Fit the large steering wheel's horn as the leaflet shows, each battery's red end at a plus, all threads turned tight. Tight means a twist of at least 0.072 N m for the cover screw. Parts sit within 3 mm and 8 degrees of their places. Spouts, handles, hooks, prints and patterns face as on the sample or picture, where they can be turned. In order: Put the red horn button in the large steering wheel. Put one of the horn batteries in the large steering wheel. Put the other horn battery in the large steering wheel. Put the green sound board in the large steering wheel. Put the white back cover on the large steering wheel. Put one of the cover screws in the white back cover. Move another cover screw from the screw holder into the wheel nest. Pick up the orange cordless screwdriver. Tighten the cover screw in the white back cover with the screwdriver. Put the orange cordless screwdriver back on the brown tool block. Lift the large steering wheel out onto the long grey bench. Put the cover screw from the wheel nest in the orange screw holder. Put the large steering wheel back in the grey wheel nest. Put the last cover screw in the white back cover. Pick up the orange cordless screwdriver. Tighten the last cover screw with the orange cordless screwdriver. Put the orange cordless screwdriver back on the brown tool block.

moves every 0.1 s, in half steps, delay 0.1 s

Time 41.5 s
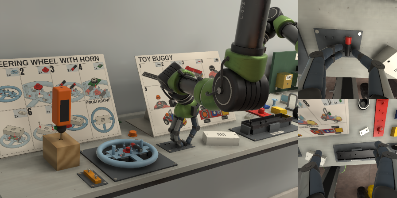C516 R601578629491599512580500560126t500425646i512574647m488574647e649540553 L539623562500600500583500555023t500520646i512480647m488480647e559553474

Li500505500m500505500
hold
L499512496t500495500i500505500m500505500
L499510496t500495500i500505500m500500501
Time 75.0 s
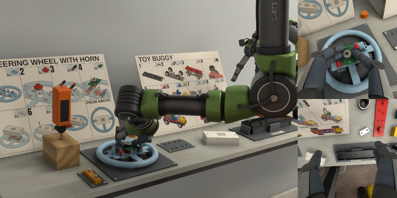C516 R601578629491599512580500560126t500425646i512574647m488574647e649540553 L494613530468570564595520525020t500520645i512484646m488481646e576551468

hold
Lt500499500m500502499
Lt500501500m500501500
Lt500502500i500498500m500498500
Lt500503500i500497500m500497500
Li500496500
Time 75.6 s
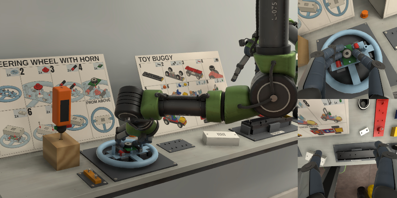C516 R601578629491599512580500560126t500425646i512574647m488574647e649540553 L494614530468570564595520525022t500521645i512483646m488480647e576551468

Lt500502500
Li500497501
hold
L500498497i500498501
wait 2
Li500499500
hold
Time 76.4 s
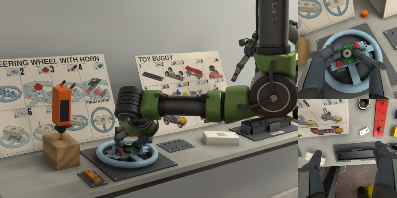C516 R601578629491599512580500560126t500425646i512574647m488574647e649540553 L494614530468570564595520525028t500523645i512478647m488478647e576551468

hold
L500482500
L501464501
L503444508
L507434516499500499500t500504500i500496500m500496500
L517432537496500499500t500513500i500487500m500487500
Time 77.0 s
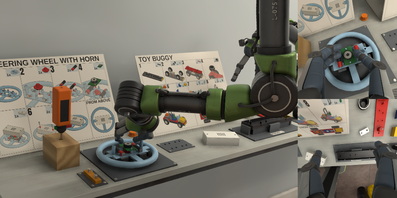C516 R601578629491599512580500560126t500425646i512574647m488574647e649540553 L494610530468570564595520525028t500523645i512478647m488478646e577551468

L532440558492500500500t500521500i500480500m500480500
L552454581490500499500t500526500i500474500m500474500
L571464593490500499500t500527500i500472500m500472500
L585474596493502496500t500525500i500471500m500472500
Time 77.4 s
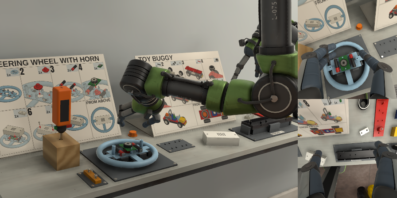C516 R601578629491599512580500560126t500425646i512574647m488574647e649540553 L498599539468573561595521525065t500542646i512460647m488460647e578551464

L595480595496504493500t500521500i500476499m500476499
L603484586499506490500t500514500m500484499
L610488579501508487500t500509499i500493499
L614494570504510484500
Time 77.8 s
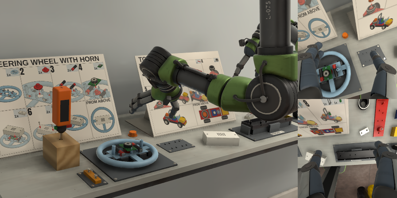C516 R601578629491599512580500560126t500425646i512574647m488574647e649540553 L513595555471576558596519523123t500570646i512430647m488430647e574551459

L621500562506510480500
L624506554506510480500
L629510547503510480500
L630516540500510483500
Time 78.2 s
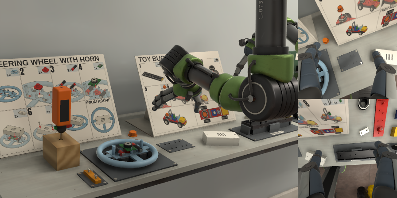C516 R601578629491599512580500560126t500425646i512574647m488574647e649540553 L533595567481577561598509518126t500573645i512427646m488427646e570551455

L631520533497508486500
L629524527494506489500
L626528521493506493500
L609536513493504496500
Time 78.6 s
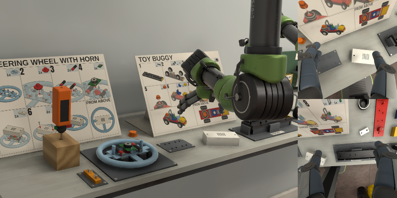C516 R601578629491599512580500560126t500425646i512574647m488574647e649540553 L555598573490579560599502514126t500574645i512427646m488427646e565551453

L588542509494504497500
L558546502
L533540499
L513528496
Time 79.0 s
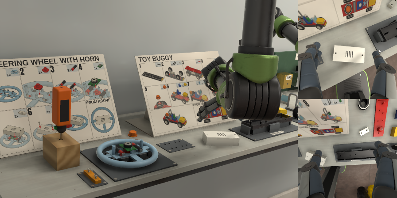C516 R601578629491599512580500560126t500425646i512574647m488574647e649540553 L571604575493582557599500512126t500574645i512427646m488427646e561551455

hold
hold
hold
L501500499
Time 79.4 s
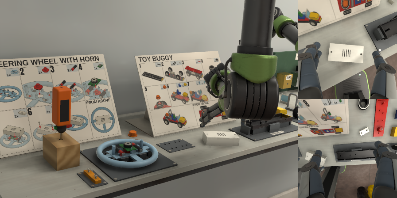C516 R601578629491599512580500560126t500425646i512574647m488574647e649540553 L572608575494582557599500512126t500574645i512427646m488427646e560551455

hold
L501506499
L500518497
L500532497
L499542499499500501500
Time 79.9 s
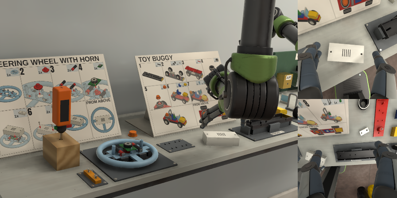C516 R601578629491599512580500560126t500425646i512574647m488574647e649540553 L573610575494582557599500511126t500574645i512427646m488427646e560551455

L499546499
L501544499
L501538499
L501530499
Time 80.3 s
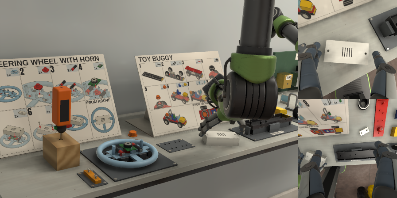C516 R601578629491599512580500560126t500425646i512574647m488574647e649540553 L572617575493582556599500512126t500574645i512427646m488427646e560552457

L500522497
hold
hold
hold
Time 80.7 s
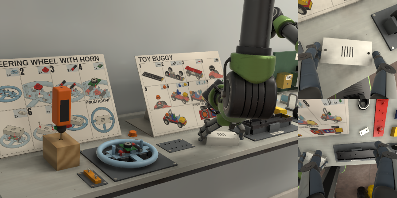C516 R601578629491599512580500560126t500425646i512574647m488574647e649540553 L572621575493582557599500511126t500574645i512427646m488427646e560552458

hold
Lt500495500i500505500m500506500
hold
Lt500495500i500505500m500505500
Lt500495500i500505500m500505500
Lt500495500i500505500m500505500
Lt500495500i500505500m500505500
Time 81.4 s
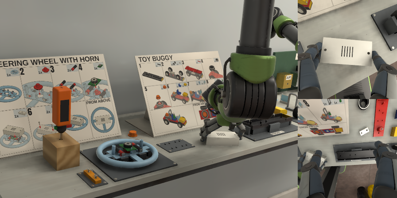C516 R601578629491599512580500560126t500425646i512574647m488574647e649540553 L572621575493582557599500511115t500567645i512434647m488434647e560552458

Lt500497501i500502501m500502501
Lt500492503i500505502m500506502
Lt500486503i500510502m500510502
Lt500485502i500512502m500512502
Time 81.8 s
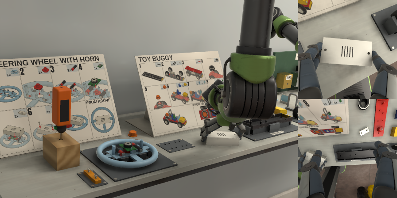C516 R601578629491599512580500560126t500425646i512574647m488574647e649540553 L572621575493582557599500512113t500565646i512435647m488435647e560552458

Lt500486502i500512502
Lm500513502
Li500513502
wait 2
L500484500
L500466500
L500442500
L500426497
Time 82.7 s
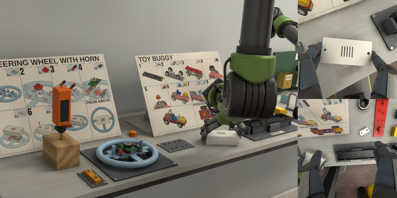C516 R601578629491599512580500560126t500425646i512574647m488574647e649540553 L572619575493582556599500511111t500564646i512435647m488435647e560552457

L494416494499498499500
L486416489497496497500
L466424480494494497500
L446436469490490496500
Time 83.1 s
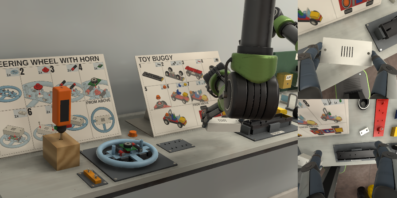C516 R601578629491599512580500560126t500425646i512574647m488574647e649540553 L571607574493583556599500512111t500564646i512435647m488435647e560551455

L421450455486486494500
L403462445480484491500
L393472438479482493500
L386476436479480493500
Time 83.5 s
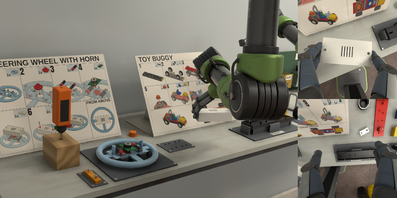C516 R601578629491599512580500560126t500425646i512574647m488574647e649540553 L560597568493587549598497519111t500564646i512435647m488435647e564551452

L384482435482478496500
L383486433484478499500
L384492435490478504500
L383498433494476508500
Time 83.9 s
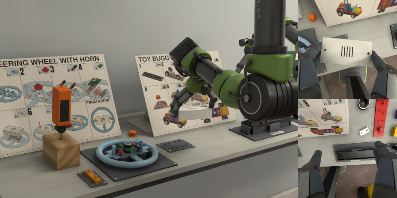C516 R601578629491599512580500560126t500425646i512574647m488574647e649540553 L541594557491592539595496531111t500564646i512435647m488435647e570550454

L384504432503476514500
L386508430510476516500
L387514429517476520500
L390520429523476523500
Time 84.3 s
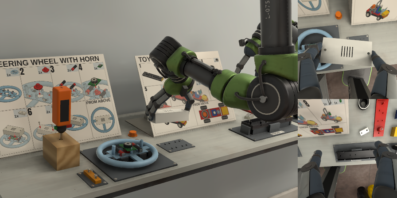C516 R601578629491599512580500560126t500425646i512574647m488574647e649540553 L521594546481591537590501543111t500564646i512435647m488435647e576550456

L394524430527478524500
L404530432528480523500
L424538443525484520500
L445544456520486517500
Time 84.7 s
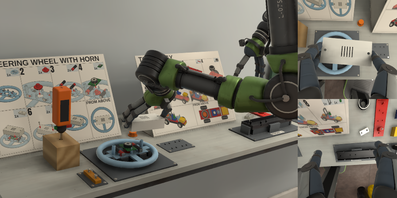C516 R601578629491599512580500560126t500425646i512574647m488574647e649540553 L503598535466582546584504554111t500564646i512435647m488435647e584549460

L469546472513492510500
L487540482
L497526492503498503500
hold
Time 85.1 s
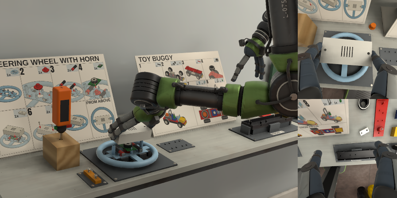C516 R601578629491599512580500560126t500425646i512574647m488574647e649540553 L495604529458575552580504559111t500564646i512435647m488435647e586549465

L501504499
hold
hold
L500500497
L499504499
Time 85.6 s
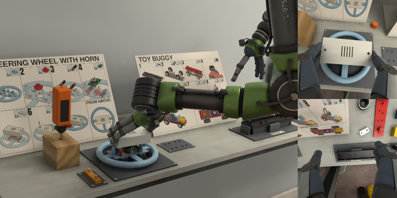C516 R601578629491599512580500560126t500425646i512574647m488574647e649540553 L495607529457574552580505560111t500564646i512435647m488435647e586549465

L499508499499500499500
L500508500
L500508497
L499506496
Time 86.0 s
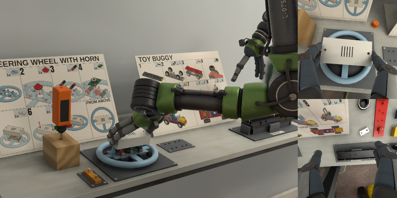C516 R601578629491599512580500560126t500425646i512574647m488574647e649540553 L495608529457575551580505560111t500564646i512435647m488435647e586549465

L499506496
L497508497503502497500
L499510499504502496500
L499512499504500496500
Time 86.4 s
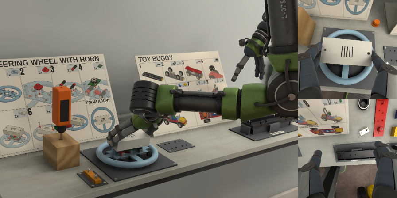C516 R601578629491599512580500560126t500425646i512574647m488574647e649540553 L495609529458575552580504559111t500564646i512435647m488435647e585549465

L501514499
L503512497501500499500
L501510499
L500506500
